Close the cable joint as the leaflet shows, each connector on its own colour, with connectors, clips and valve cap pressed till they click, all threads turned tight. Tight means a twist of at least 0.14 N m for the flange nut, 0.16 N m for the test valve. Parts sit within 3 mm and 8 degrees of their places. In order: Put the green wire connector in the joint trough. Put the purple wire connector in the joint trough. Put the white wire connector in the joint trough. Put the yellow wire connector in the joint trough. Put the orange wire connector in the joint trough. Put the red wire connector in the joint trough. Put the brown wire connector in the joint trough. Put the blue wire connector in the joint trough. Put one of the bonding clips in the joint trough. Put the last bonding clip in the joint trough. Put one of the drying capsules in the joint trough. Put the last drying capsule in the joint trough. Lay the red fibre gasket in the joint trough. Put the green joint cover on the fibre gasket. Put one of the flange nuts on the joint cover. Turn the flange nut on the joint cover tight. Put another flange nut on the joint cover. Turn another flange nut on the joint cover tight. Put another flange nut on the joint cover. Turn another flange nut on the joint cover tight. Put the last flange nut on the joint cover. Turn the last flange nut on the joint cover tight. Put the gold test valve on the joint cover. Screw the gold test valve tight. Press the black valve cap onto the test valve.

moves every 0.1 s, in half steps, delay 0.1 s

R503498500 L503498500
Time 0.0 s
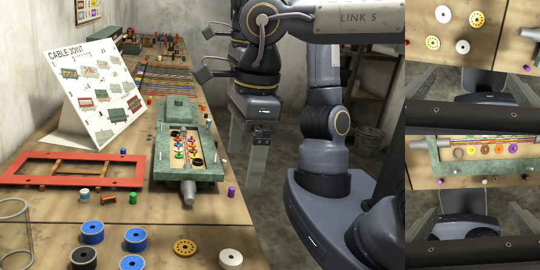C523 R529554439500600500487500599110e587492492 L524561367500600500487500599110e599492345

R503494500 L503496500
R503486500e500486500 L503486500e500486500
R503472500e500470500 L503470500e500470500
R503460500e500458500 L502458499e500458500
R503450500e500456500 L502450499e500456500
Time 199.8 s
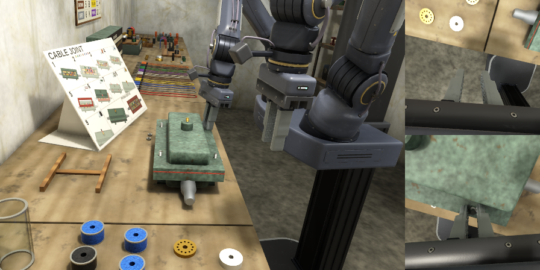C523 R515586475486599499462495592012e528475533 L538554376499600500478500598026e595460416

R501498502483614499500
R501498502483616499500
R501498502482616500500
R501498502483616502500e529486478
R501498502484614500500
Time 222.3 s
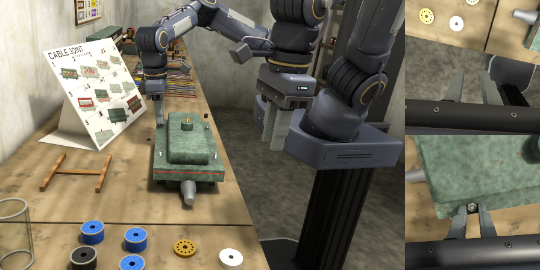C523 R481584472514599501509500400017e505506540 L538554376499600500478500598026e596460416

R503500497485392497500
R502502499487416498500
R503504500492448499500
R505508503496474501500
R507512505
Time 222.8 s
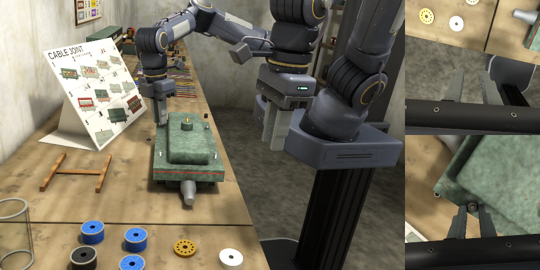C523 R481585472514599501574490433017e503511542 L538554376499600500478500598026e596460416

R504508505
R502502506500502500492
hold
hold
hold
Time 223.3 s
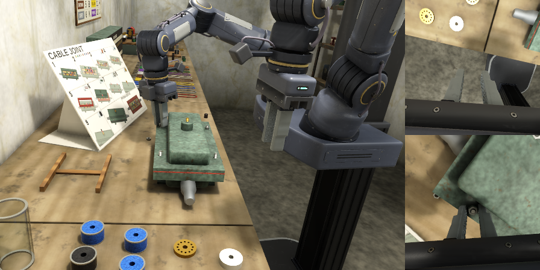C523 R481586472514599501575490434017e503511542 L538554376499600500478500598026e596460416

hold
R503498503
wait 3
R503500503506546500500
R503500503513594500500e505488493
R503500503516612500500
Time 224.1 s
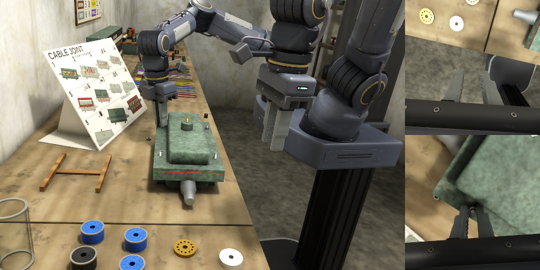C523 R481586472514599501566492425012e503510542 L538554376499600500478500598026e596460416

R503500503517616501500
R503498503517614501500e508482488
R503498503517618501500
R503498503517616501500
R503498503517614501500
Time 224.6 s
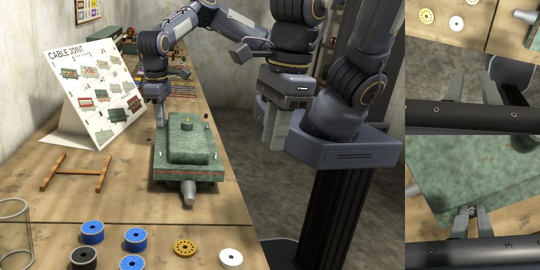C523 R481586472514599501468505405012e506505540 L538554376499600500478500598026e596460416

R501498502518616500500e510484481
R501498502518616500500
R501498502517618501500
R501498502515616503500
R501498502517616501500
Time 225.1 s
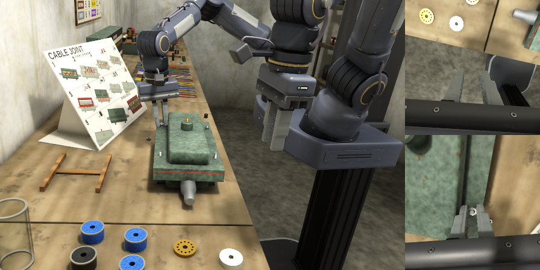C523 R482586472514599501403514482013e509499536 L538554376499600500478500598026e596460416

R501498502517618501500e511486482
R501498502516616500500
R501498502514616501500
R501498502517618501500
R501498502517616501500
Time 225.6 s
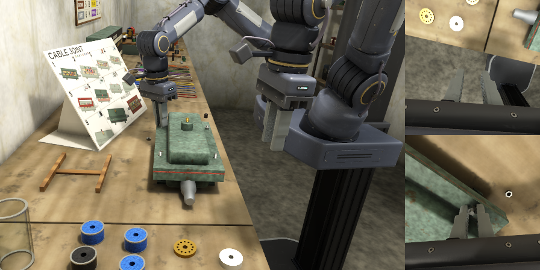C523 R482586472514599501437508577012e513494531 L538554376499600500478500598026e596460416

R500498503515614503500
R500498503515616503500
R500498503517616501500
R500498503517616501500e516492476
R500498503517616501500
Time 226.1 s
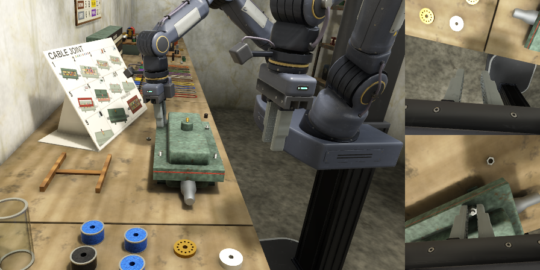C523 R482586472514599501536494593012e518490524 L538554376499600500478500598026e596460416

R500498503517616501500
R500498503518616503500
R500498503518616503500
R500498503517614501500
R500498503517616501500
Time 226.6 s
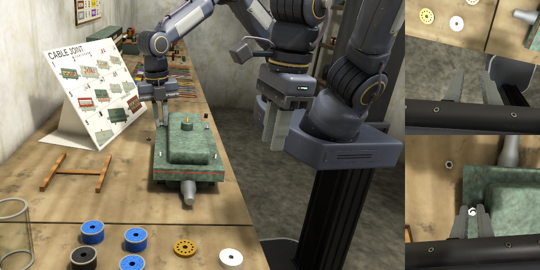C523 R482586472514599501598486513013e523487517 L538554376499600500478500598026e596460416

R500498503517616501500e518496474
R500498503515608503510e524498464
R500498503510570502505e524502464
R498498501504528502500
hold
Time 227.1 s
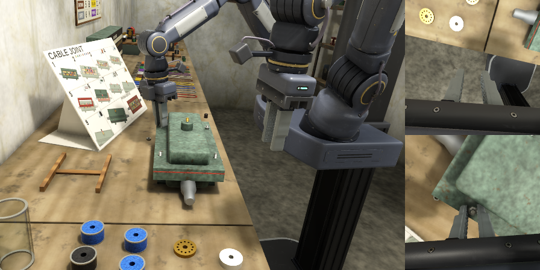C523 R481586472514599501569491428021e529486508 L538554376499600500478500598026e596460416

R501500502
hold
hold
hold
hold
R500490500497476500500
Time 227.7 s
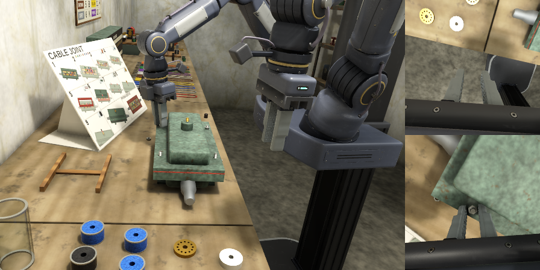C523 R481586472514599501567491427017e529487508 L538554376499600500478500598026e596460416

R500482500493448498500
R500482503489418499500
R501490507486398499500
R500496506483388499500
R501498504483384499500
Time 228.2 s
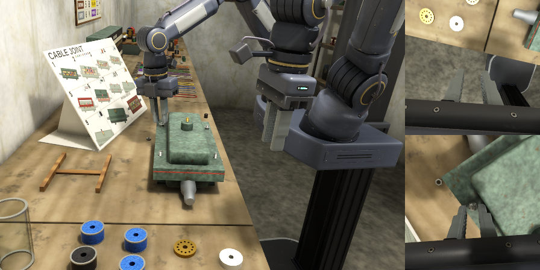C523 R481584472514599501595487472017e527486512 L538554376499600500478500598026e596460416

R500498503483382499500
R501498502483384499500
R501498502483386499500
R503500503483386499500
R503500503485386497500
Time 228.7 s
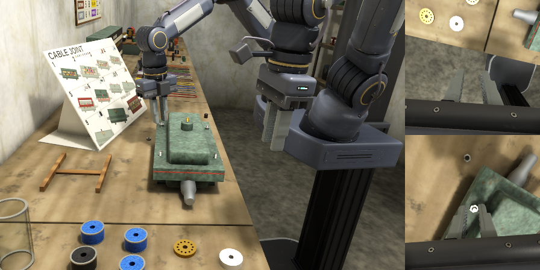C523 R481584472514599501570490570017e522487519 L538554376499600500478500598026e596460416

R503498503483384499500
R501498502483386499500
R503498503484386500500
R501500502484382500500
R501498502483384499500
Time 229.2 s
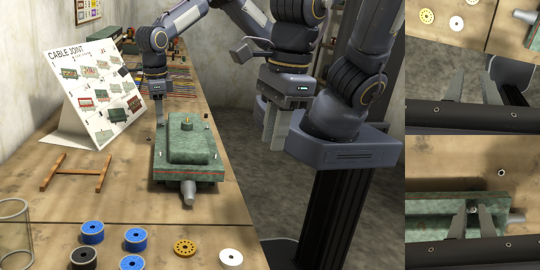C523 R481584472514599501474502597017e517490526 L538554376499600500478500598026e596460416

R501498502485386497500
R501500504483384499500
R503500503483384499500
R503500503483386499500e480524523
R501498502484386500500
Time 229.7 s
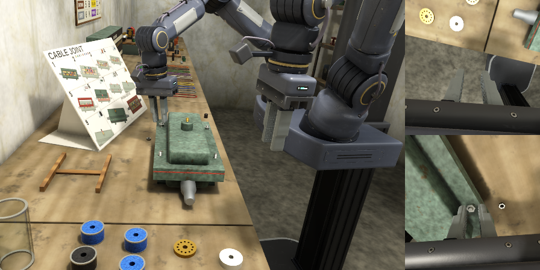C523 R481584472514599501404513524017e513494531 L538554376499600500478500598026e596460416

R501498502484386500500
R501498502483384499500
R503500503485386497500
R501500502483384499500
R501498502483386499500
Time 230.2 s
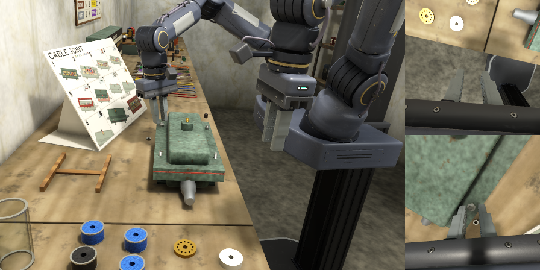C523 R481584472514599501433511427017e509499536 L538554376499600500478500598026e596460416

R503498503483382499500e486526517
R501500502484386500500
R500500500483384499500
R502500499483388499500
R503504500487414500500
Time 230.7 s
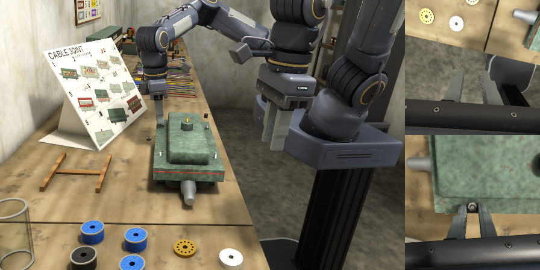C523 R481584472514599501529497404017e506505540 L538554376499600500478500598026e596460416

R503506500493448501500
R504510502497476500500
R505512503499492498500
R505508506
R504500505500500500492
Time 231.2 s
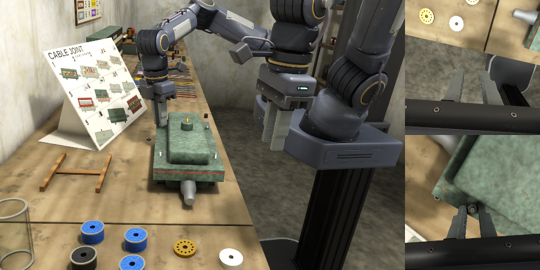C523 R481586472514599502568492427017e504508540 L538554376499600500478500598026e596460416

R504498505
R503498503
hold
hold
hold
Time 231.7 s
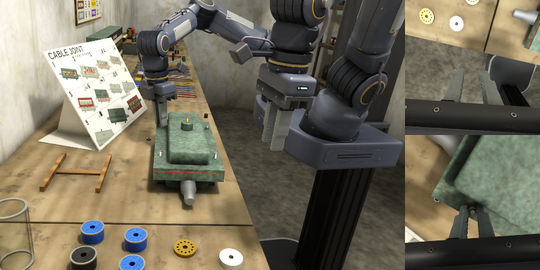C523 R482586472514599502568491427013e504508541 L538554376499600500478500598026e596460416

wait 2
R503500503506548500500e500500500
R503500503513594502500
R503500503515612503500
R503500503517614501500
R503498503517618501500
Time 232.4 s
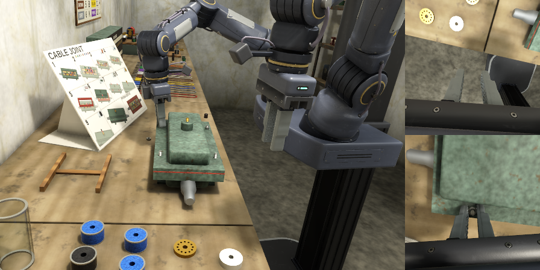C523 R482586472514599501522498402012e505505540 L538554376499600500478500598026e596460416

R503498503517616501500
R503498503517618501500e508484485
R501498502517616501500
R501498502517614501500
R501498502517614501500
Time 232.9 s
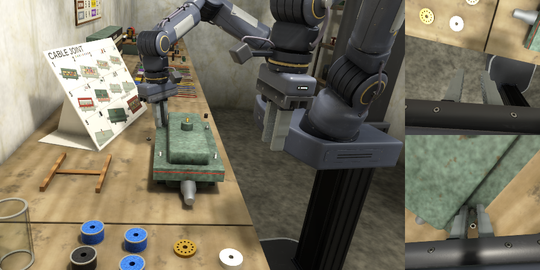C523 R482586472514599501426511434012e508500536 L538554376499600500478500598026e596459416

R501498502517618501500
R501498502517616501500
R501498502516614500500
R501498502514614501500
R501498502515614503500
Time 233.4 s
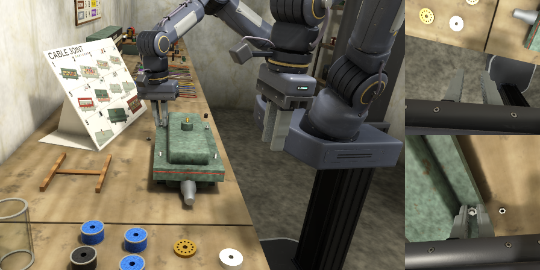C523 R482586472514599501407513534012e512494531 L538554376499600500478500598026e596460416

R501498502517616501500e514488480
R501498502517616501500
R501498502517616501500
R501498502517616501500
R501498502515616503500
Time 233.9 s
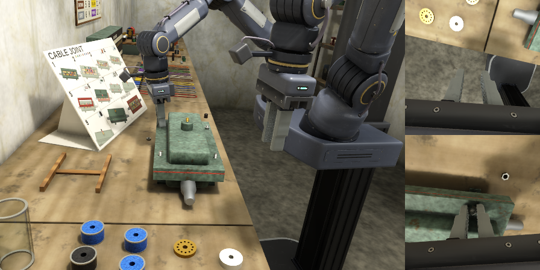C523 R482586472514599501482501598012e517490525 L538554376499600500478500598026e596460416

R501498502515616503500
R501498502517618501500
R500498503517614501500
R500498503517616501500
R500498503515614503500
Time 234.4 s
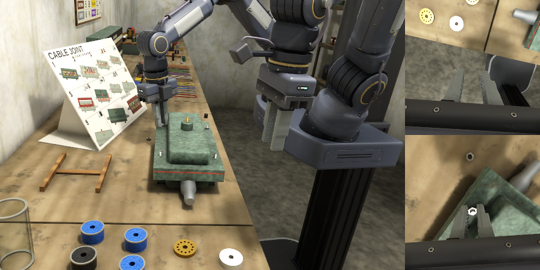C523 R482586472514599501577488563012e522487517 L538554376499600500478500598026e596460416

R500498503517616501500e518498474
R500498503517616501500
R500498503517618501500
R500498503515614503500
R500498503515606503505e529504460
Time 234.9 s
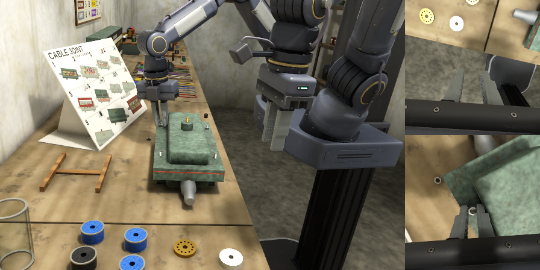C523 R482586472514599501592487463012e528486510 L538554376499600500478500598026e596460416

R500498503511568501500e524508461
R498498501
R498498501501504502500
R500500503
hold
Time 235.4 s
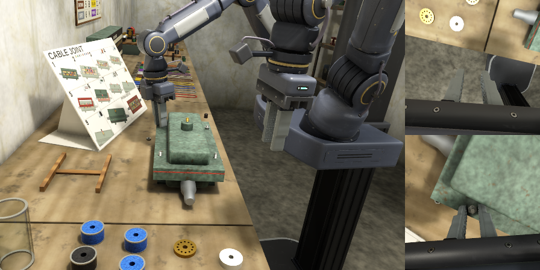C523 R481586472514599501562492422017e532487503 L538554376499600500478500598026e595460416

hold
hold
hold
R501488502497476500500
R500480500492450499500
R498482501489420499500
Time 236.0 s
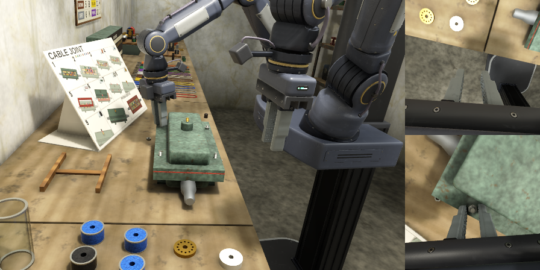C523 R481585472514599502571491430017e532487504 L538554376499600500478500598026e596460416

R500492506486398499500
R501496507483386499500
R502498506483384499500
R503498503483384499500
R501498502483384499500
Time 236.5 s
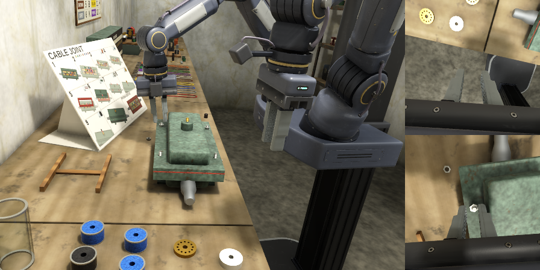C523 R481583472514599501598486517017e528485511 L538554376499600500478500598026e596460416

R501498502483384499500
R501498502483384499500
R501498502485386497500
R501498502486384499500
R503500503483386499500
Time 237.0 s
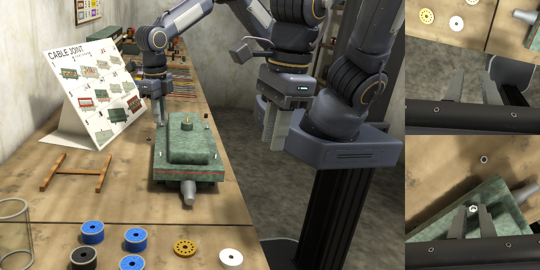C523 R481583472514599501533494594017e522487519 L538554376499600500478500598026e596460416

R503500503483384499500
R501498504483386499500
R501498502483384499500
R501498502483386499500
R503500503483384499500
